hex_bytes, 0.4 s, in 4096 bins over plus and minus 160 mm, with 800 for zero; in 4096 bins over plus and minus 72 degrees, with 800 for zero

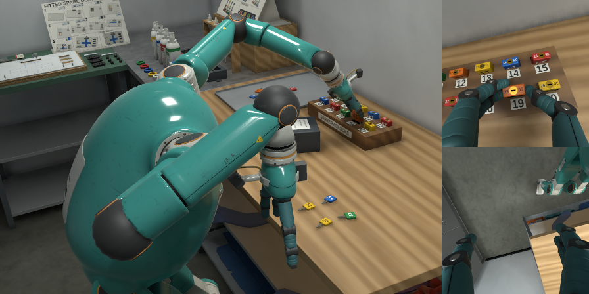R 60 564 782, 0 100 0, -15 0 99, 126, tips 0 -75 146, 12 74 147, -12 74 147. L 392 725 1652, 53 81 24, 20 16 -97, 28, tips 0 23 145, 12 -17 145, -12 -26 147. Base. Camera 818, -3 45 89, 100 8 0

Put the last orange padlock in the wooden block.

8008008008008008000008008008008008008008008008007ED7FD82E7FA80D81DE4F800800800800800800800800800800800800
